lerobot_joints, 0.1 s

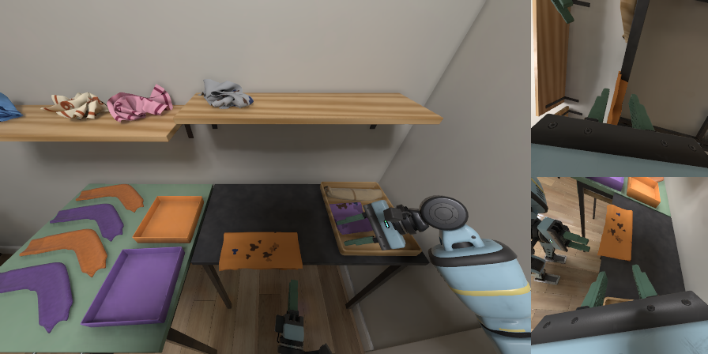R joints 36 36 -4 114 82 -89 -87, 446 -224 149, 16 73 -67, 85 24 47, 45. L joints 26 -1 -76 70 -102 -71 21, 359 -85 -13, 98 -14 13, 14 0 -99, 36. Torso joints 438. Base. Head 0 42. Camera 180 0 596, 74 0 -67, 0 -100 0
{"right_j1.pos": 35.7, "right_j2.pos": 36.3, "right_j3.pos": -3.5, "right_j4.pos": 114.0, "right_j5.pos": 81.9, "right_j6.pos": -89.2, "right_j7.pos": -86.8, "right_grip.pos": 41, "left_j1.pos": 26.3, "left_j2.pos": -1.0, "left_j3.pos": -75.9, "left_j4.pos": 70.3, "left_j5.pos": -102.2, "left_j6.pos": -70.7, "left_j7.pos": 21.2, "left_grip.pos": 33, "t1.pos": 438.2, "forward.pos": 0.0, "left.pos": 0.0, "turn_left.pos": 0.0, "pan.pos": 0.1, "tilt.pos": 42.0}

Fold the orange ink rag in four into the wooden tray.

{"right_j1.pos": 35.7, "right_j2.pos": 36.4, "right_j3.pos": -3.5, "right_j4.pos": 114.0, "right_j5.pos": 81.9, "right_j6.pos": -89.2, "right_j7.pos": -86.8, "right_grip.pos": 41, "left_j1.pos": 26.5, "left_j2.pos": -1.1, "left_j3.pos": -75.7, "left_j4.pos": 70.1, "left_j5.pos": -102.1, "left_j6.pos": -70.6, "left_j7.pos": 21.2, "left_grip.pos": 42, "t1.pos": 438.2, "forward.pos": 0.0, "left.pos": -0.2, "turn_left.pos": 0.0, "pan.pos": 0.0, "tilt.pos": 42.0}
